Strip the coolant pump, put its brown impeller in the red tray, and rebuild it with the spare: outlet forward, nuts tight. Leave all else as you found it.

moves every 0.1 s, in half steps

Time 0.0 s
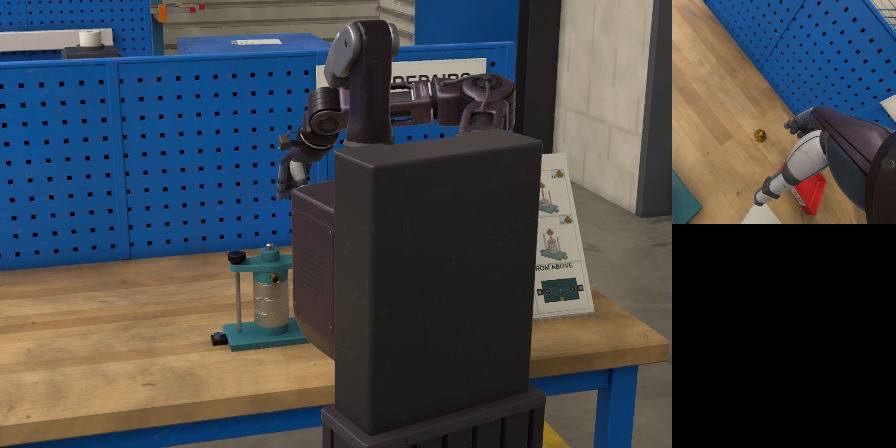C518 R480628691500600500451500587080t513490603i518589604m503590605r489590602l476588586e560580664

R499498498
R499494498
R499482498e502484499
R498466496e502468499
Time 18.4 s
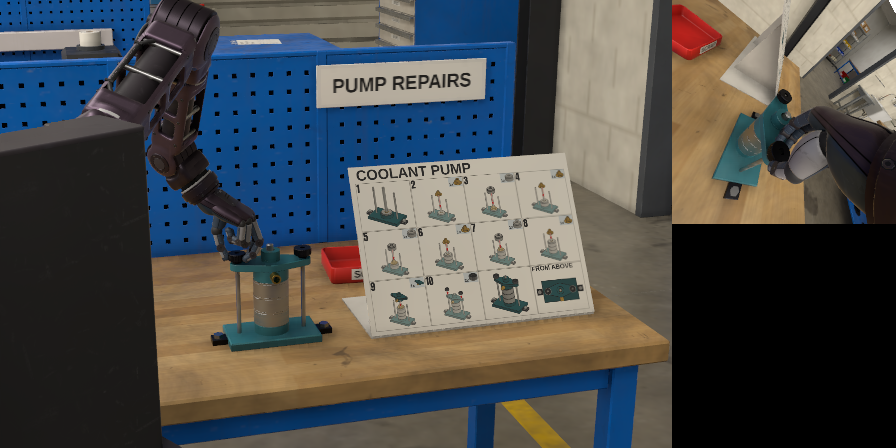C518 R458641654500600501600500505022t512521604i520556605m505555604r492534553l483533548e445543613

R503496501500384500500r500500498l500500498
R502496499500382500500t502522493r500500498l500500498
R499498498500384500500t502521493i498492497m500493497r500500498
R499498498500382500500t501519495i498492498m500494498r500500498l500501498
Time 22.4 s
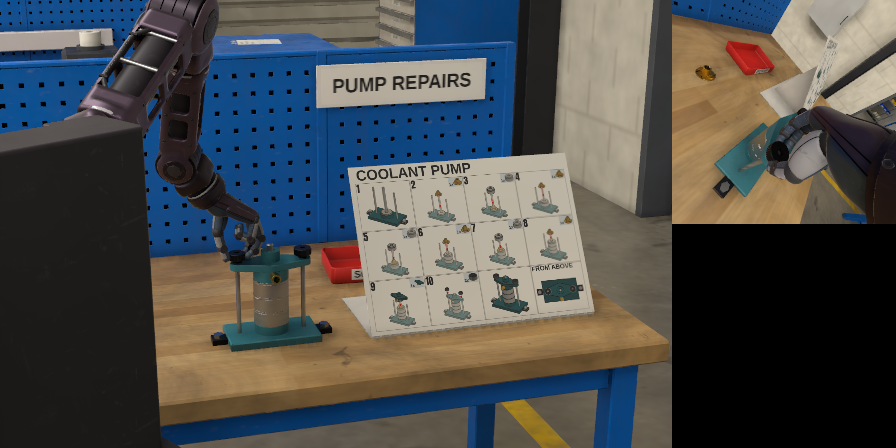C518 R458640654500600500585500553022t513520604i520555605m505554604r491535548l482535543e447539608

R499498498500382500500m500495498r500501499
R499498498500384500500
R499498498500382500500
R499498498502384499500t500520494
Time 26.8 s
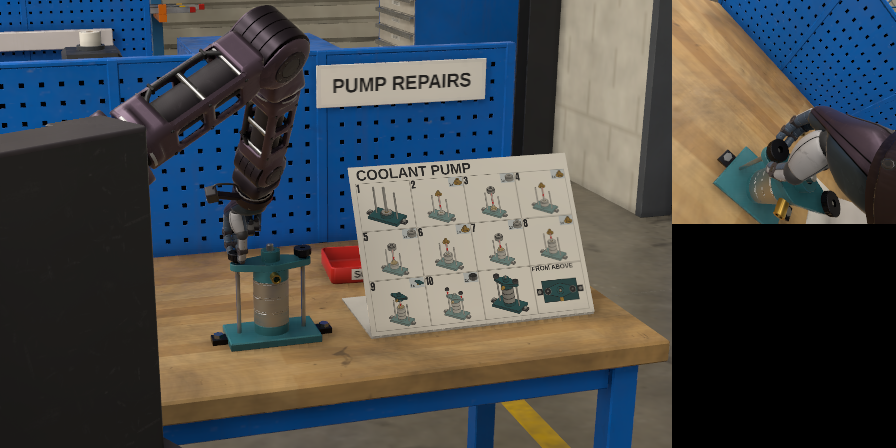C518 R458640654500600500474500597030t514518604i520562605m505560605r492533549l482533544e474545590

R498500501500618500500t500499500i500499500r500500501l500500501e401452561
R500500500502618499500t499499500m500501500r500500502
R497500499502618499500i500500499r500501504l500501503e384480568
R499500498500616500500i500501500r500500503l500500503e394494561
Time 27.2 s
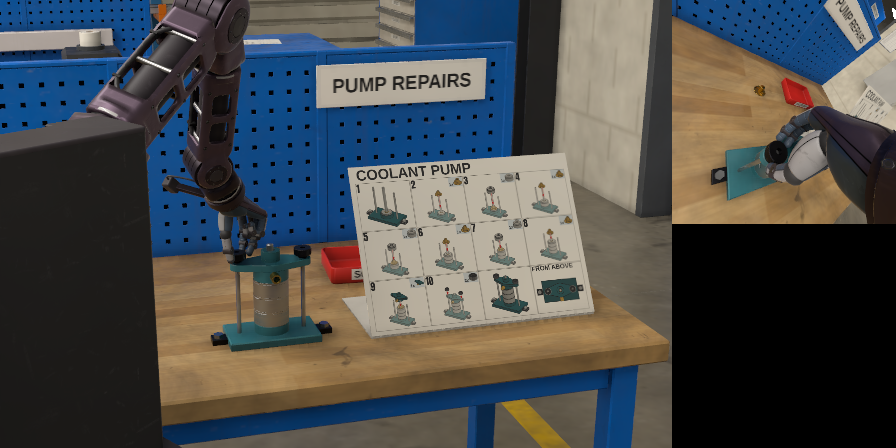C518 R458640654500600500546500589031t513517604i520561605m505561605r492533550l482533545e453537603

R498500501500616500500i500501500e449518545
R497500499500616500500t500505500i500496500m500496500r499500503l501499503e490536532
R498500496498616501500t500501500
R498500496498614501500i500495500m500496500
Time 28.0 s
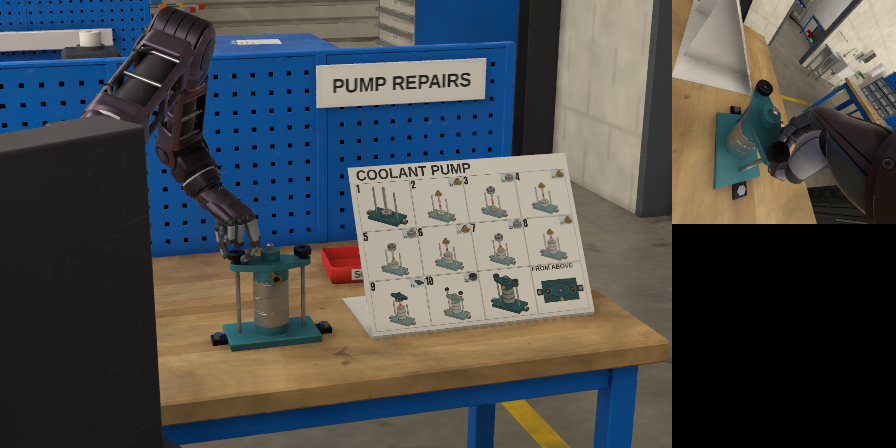C518 R457640654500600500589500455023t511521604i520557605m505557604r491534554l482533549e443549617

Rl501500498
Ri499489497m499491497r500500498l501500498
R502498499500492500500r500500498
R502498499500454500500r500500498l500500498
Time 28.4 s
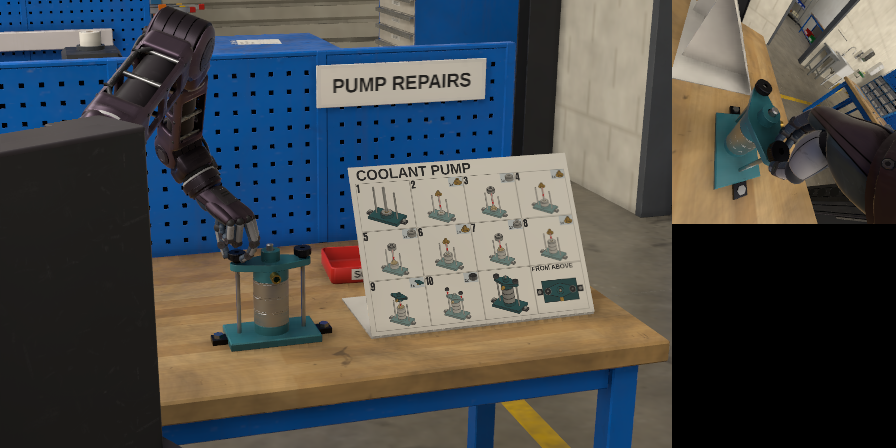C518 R457640654500600500590500456022t511521604i520556605m505555604r492533551l483533547e443549617

R502496499502412499500r500500498l500500498
R503496501502388499500e496450471
R503496501500384500500
R502496499500384500500t504522493i498491498r500501498l500501499e540470461
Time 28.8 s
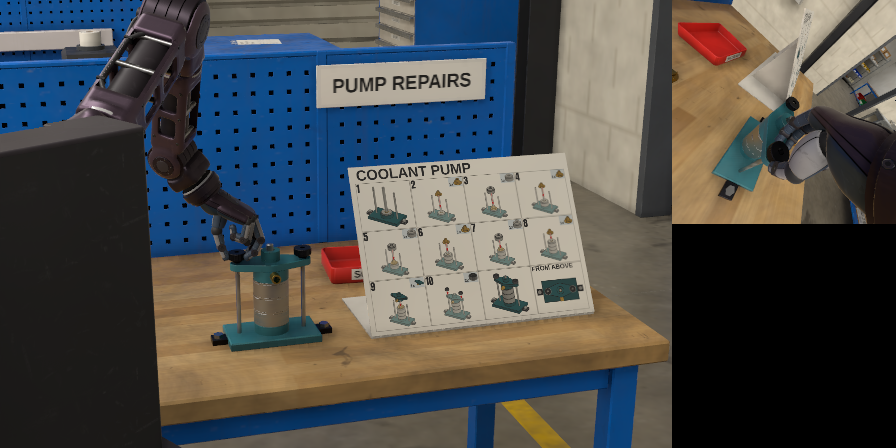C518 R458640654500600500597500525022t512520604i520556605m504555604r492533549l482533545e442540611

R502498499500382500500
R500498500500382500500
R499496498500384500500t502522493m501494498r500501499l500501499
R499498498500384500500
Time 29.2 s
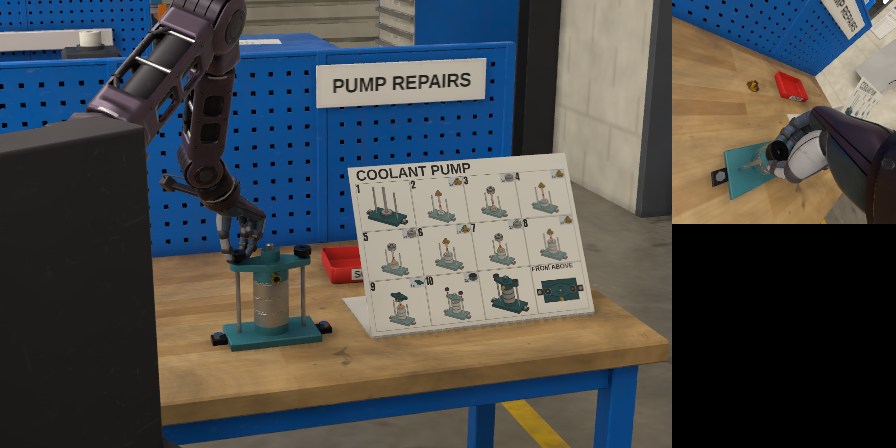C518 R458640654500600500547500588022t514521604i519557605m505554604r492534548l482534544e457538601

R499498498502382499500t500520494m500495498r500501499
R499498498502382499500t500518495i499491497r500501500l500501499
R499498498500386500500t499516495m500495498
R499498498500390500500t499515496r500501500
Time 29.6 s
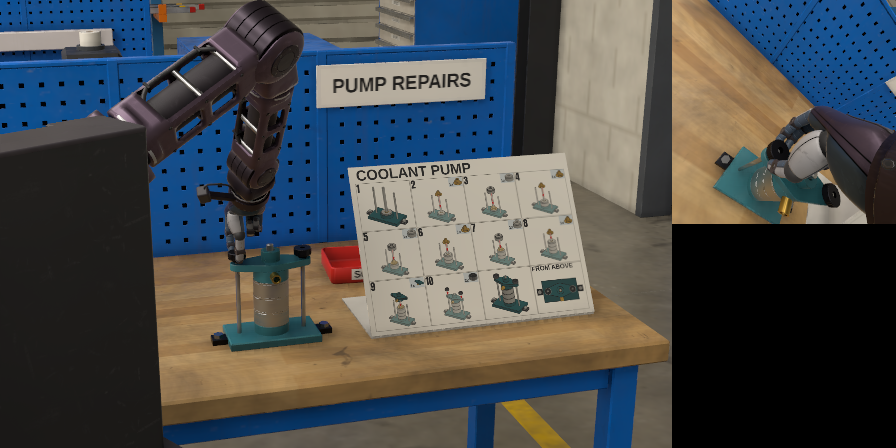C518 R458640654500600500465500594022t513522604i519558605m505556605r492535547l481535543e476547589

R499498498500402500500t500511497i500492498m500495498
R498498496500434500500t500503500i500497500m500498500
Rt501499500i500501500m499500500r500499500
R498498496500534500500t501497500i499503500m500502500
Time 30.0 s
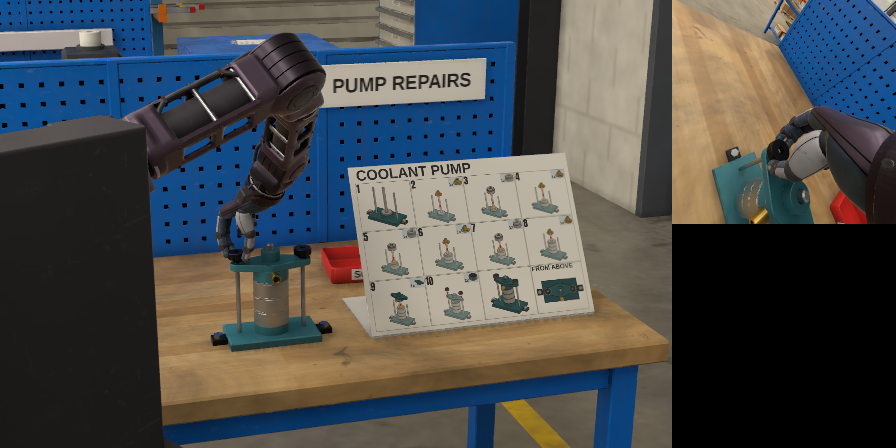C518 R458640654500600500425500566025t513521604i520559606m505557605r492536547l481535542e481555588

R499498498500586500500t501496500i499503500m500503500
R497498499500614500500
R497498499500618500500m500501499
R498500501500618500500t500498500r500500501l500500501e410446557
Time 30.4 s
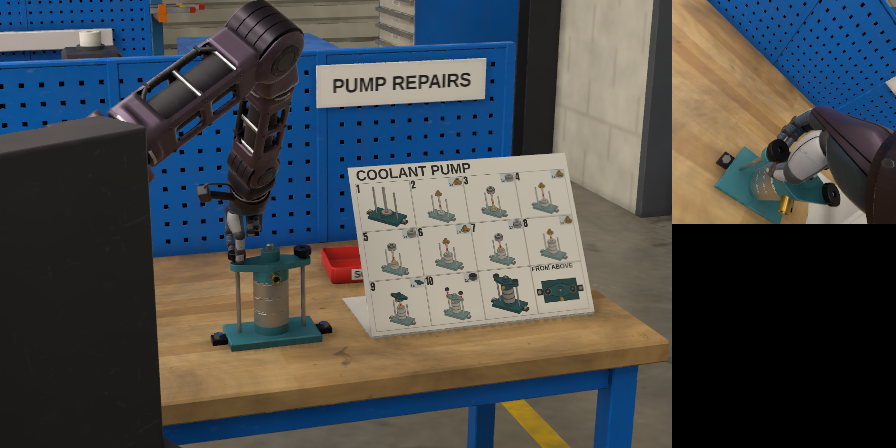C518 R458640654499600500485500599031t514518604i519562606m505560605r492535547l481535542e472543591

R498500501500618500500t499499500i501499500m500501500r500499503l500499503
R497500499500618500500l501498505
R499500498499616498500r500499506l500499503e409492559
R499500498499614498500l501498503e431508550
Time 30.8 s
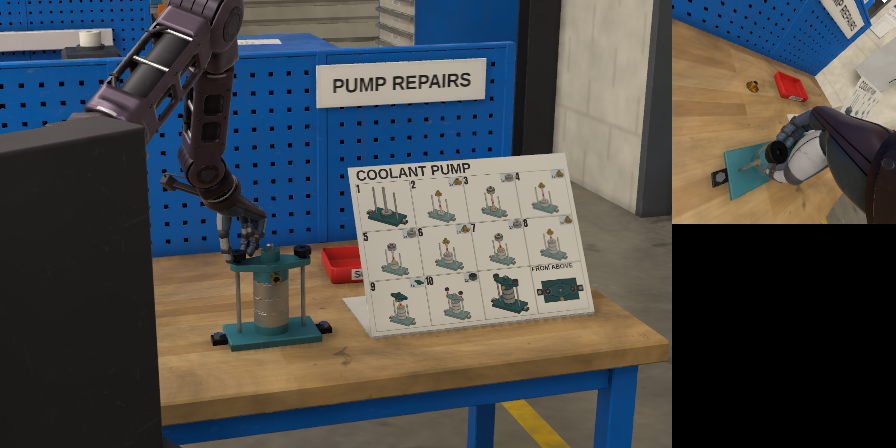C518 R458640654499600500556500583032t513517604i520562606m505561605r492534550l482534546e452537604

R499500498500614500500t500505500i500494500m501496500r500500505l501499504
R499500498500616500500t500501500
R498500496500616500500m500496500l500500502
R496500497500616500500t501506499i500498499m500499500r499500500
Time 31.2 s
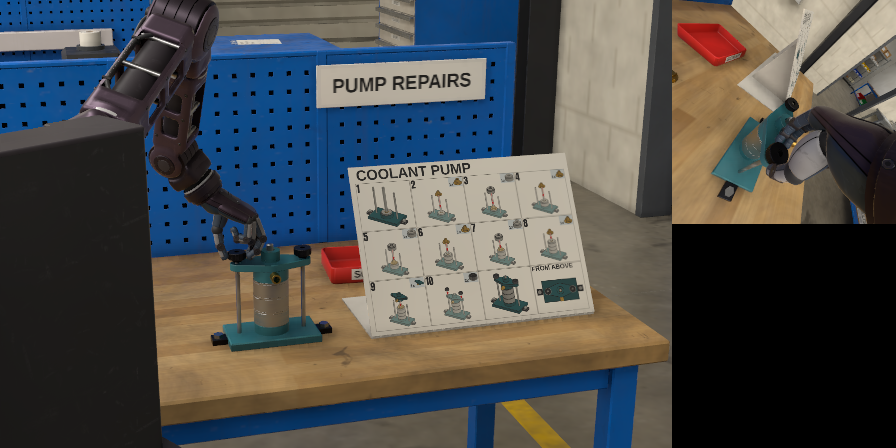C518 R458640654500600501600500505028t512516605i520556606m506557605r492534556l482533550e445543612

R497500499498600501500t501514497i499496498m499497498r500500498l500500498e481542533
R499500498498524501500t502521494i499492497m499494497
R500498500500440500500t503522494i499491497m500493497r500500497
R502496499502392499500t504521494i499489497m500492498l501500498
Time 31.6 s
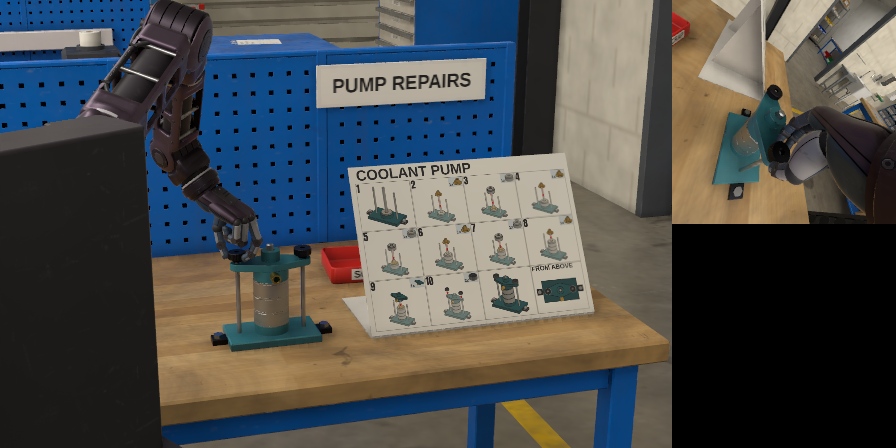C518 R458640654500600500597500474023t511520604i520556605m505556604r492534554l482533549e442545615

R502496499502384499500t504519495i499490497m500493498r500500498
R502496499500384500500t504521494i498489497r500500498l501500498e534468462
R500498500500384500500r500500498l500500498
R499498498500384500500t502522493r500500498
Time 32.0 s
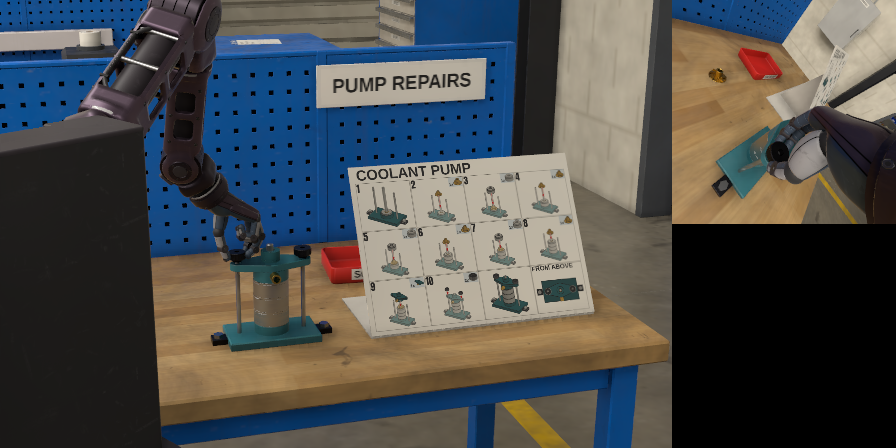C518 R458640654500600500578500562022t513520604i519555605m505554604r492534551l483533546e448538607

R499498498500384500500r500500498l500500498
R499498498500384500500
R499498498500382500500t501521494r500501498l500501499
R499498498502384499500
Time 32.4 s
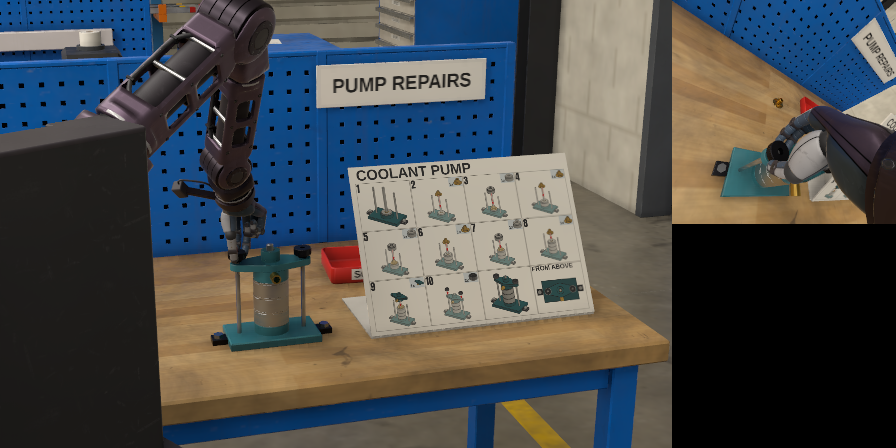C518 R458640654500600500517500599022t514521604i519557605m505555604r492533549l482533544e467541595

R501498497502384499500
R500498496500390500500t500519494r500501499l500501499
R501498497500400500500t499514496i499490497m500494498
R499498498500432500500t500504499i500496499m500497499
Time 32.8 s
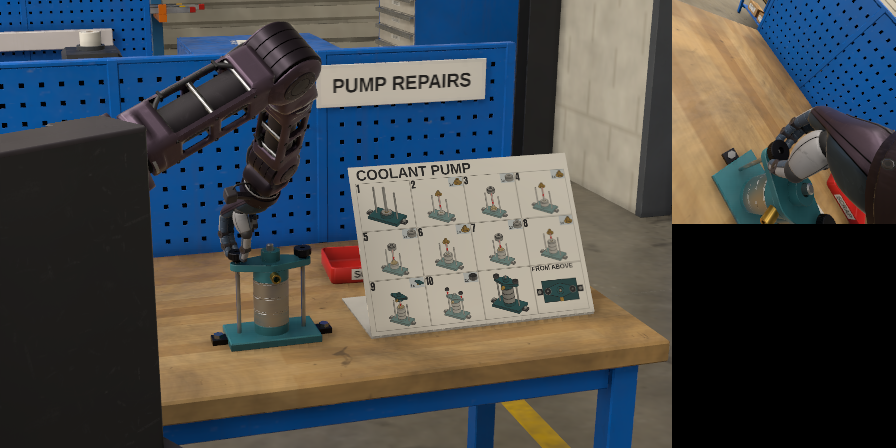C518 R458640654500600500440500580022t513522604i519558606m505556605r492535548l482534544e480553588

R499498498500474500500t501498500i500501500m500500499r500499501l500499501
R499498498499536498500t501496500i500502500m500502500
R499498498500586500500t500495500i500503500m500503500
R499498498500614500500
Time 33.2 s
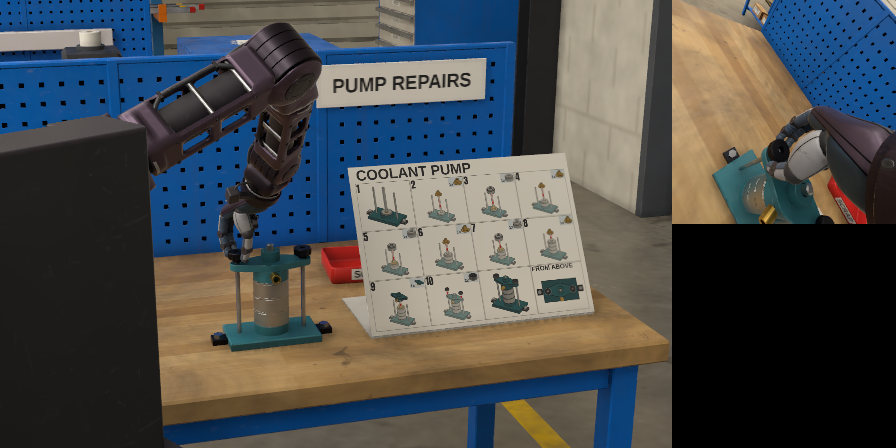C518 R458640654500600500446500584029t514518604i520561606m505559605r492534549l482533544e479550588

R497498499500620500500t500498500
R498500501500618500500e408444558
R498500501502616499500r500500501l500500501
R500500500502616499500m500501500r500500502
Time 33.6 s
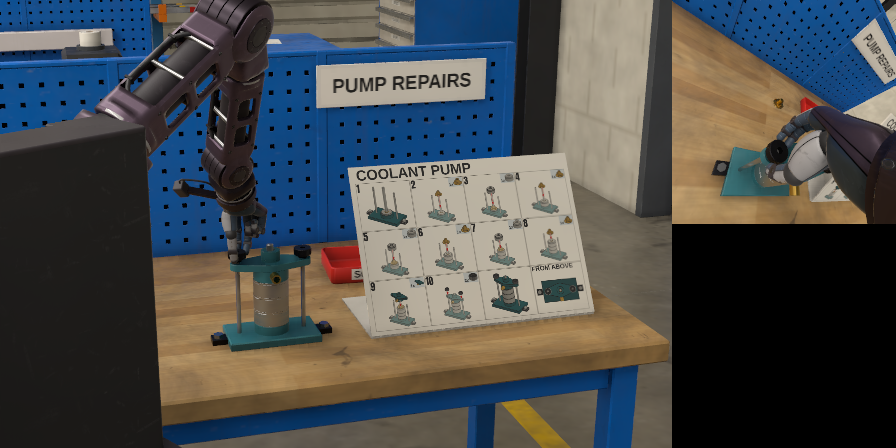C518 R458640654499600500526500596032t513517604i520562606m505560605r492534549l482533544e462538598

R499500498500618500500t499500501r499501504l500501503
R497500499500616500500r500500503l500500503e435510548
R497500499500616500500t499505501i500494500m501496501r500500505l501499504e477530537
R498500496498616501500t500501500l501499503
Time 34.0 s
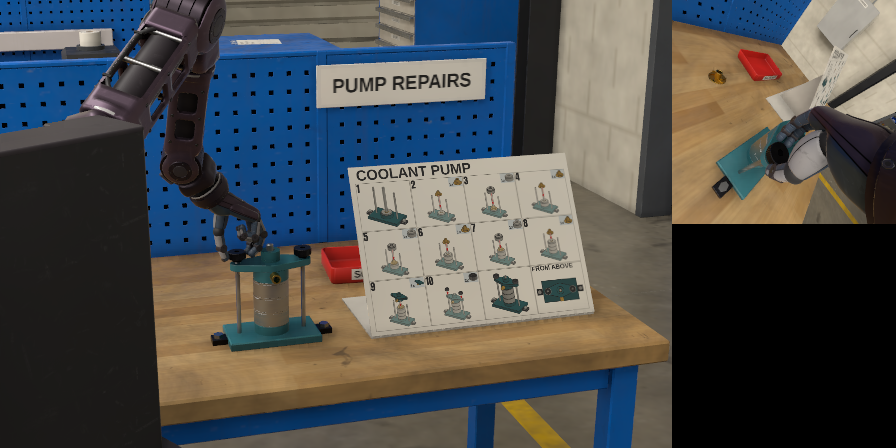C518 R458640654500600501590499544031t512517605i520561606m505560605r492534553l482533548e448539608

R498500496498616501500m500496500
R497500499498616501500t501507498i500499499m500500499e487548536
R497500499498608501500t502515497i500497498m500497498r500500498l500500499e470540537
R497498499500568500500t502522494i499492497m500494497l500500498
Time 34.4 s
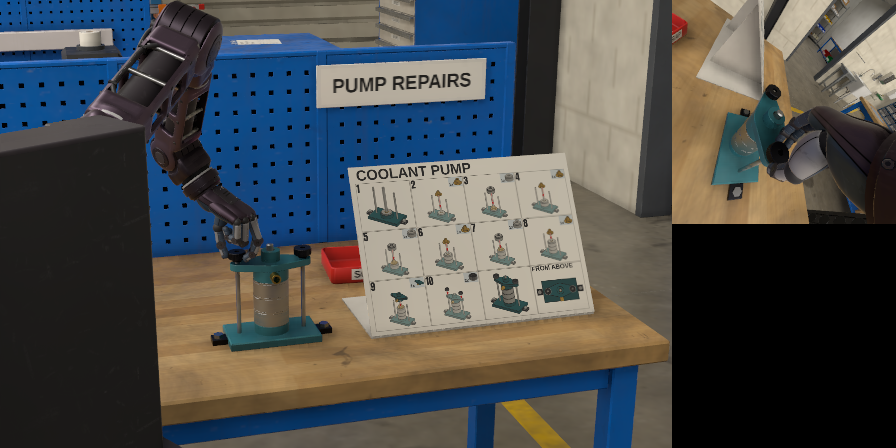C518 R458640654500600500594500465025t511519604i520556605m505557604r492534555l482533550e444548616

Rt504524493i499491498m500492497r500500497
R502498499501504502500i499489497l501500498
Rm499492497r500500498l501501498
R503498501i498489497r500500498
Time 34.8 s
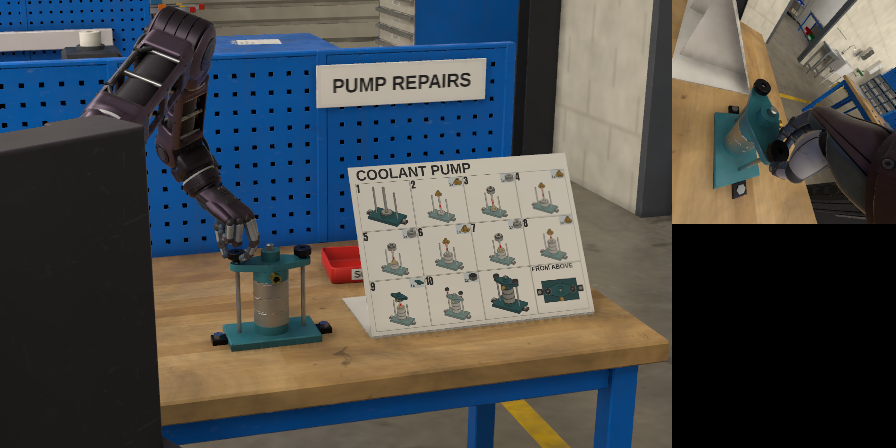C518 R457640654500600500589500454022t511521604i521556605m505556604r492534552l483533547e443549617

Rr500500498l500500498
R503498501502474499500e493488495
R503498501502430499500t505522493r500500498l500500498
R503496501502396499500
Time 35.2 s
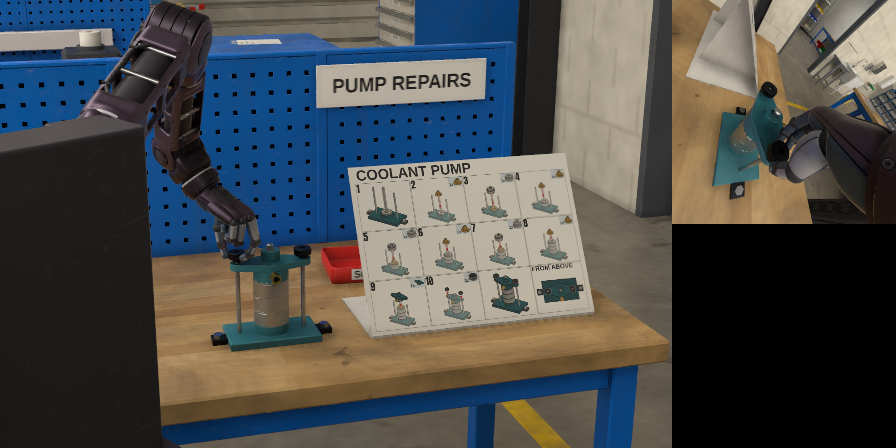C518 R457640654500600500597500474022t511521604i520556605m504555604r492534550l482533545e442546615

R504496503502384499500m501494498r500500498
R504498503500382500500e530464463
R501498502500382500500
R501498502500382500500t504520494i499491498m500495499r499501499l500501499
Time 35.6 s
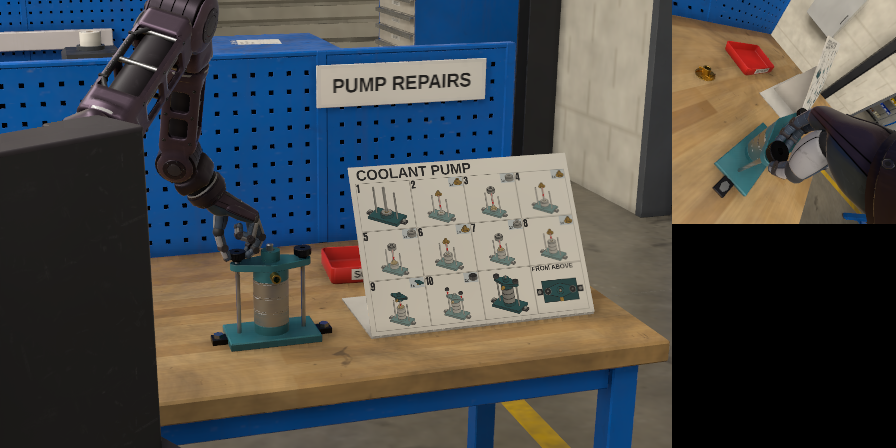C518 R458640654500600500584500553022t511521604i520556605m505555604r492534549l482533544e447538608

R500496500500382500500i499492498m500496499
R498498501500382500500t503518495m500497499
R497498499502384499500t502515496i499493498m500498499r500501499l500501499
R497498499502382499500t501513496i499494498m500499499
